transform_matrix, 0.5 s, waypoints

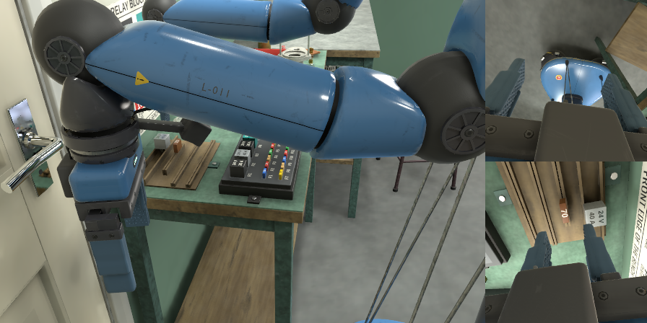R 556 -334 912, -1 0 -100, 97 -26 -1, 41. L 558 171 988, 0 0 -100, 0 -100 0, 94. Base. Camera 438 538 1303, -2 -86 -51, -100 5 -4
right matrix: 0.261 0.965 -0.006 0.556 0.965 -0.261 0.003 -0.334 0.001 -0.007 -1.000 0.912; gripper: 0.041
left matrix: 1.000 0.000 0.000 0.558 0.000 -1.000 0.000 0.171 0.000 0.000 -1.000 0.988; gripper: 0.094
base: 0.000 0.000 0.000

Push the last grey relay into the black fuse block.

right matrix: 0.261 0.965 0.000 0.597 0.965 -0.261 0.000 -0.344 0.000 0.000 -1.000 0.860
left matrix: 1.000 0.000 0.000 0.558 0.000 -1.000 0.000 0.172 0.000 0.000 -1.000 0.988
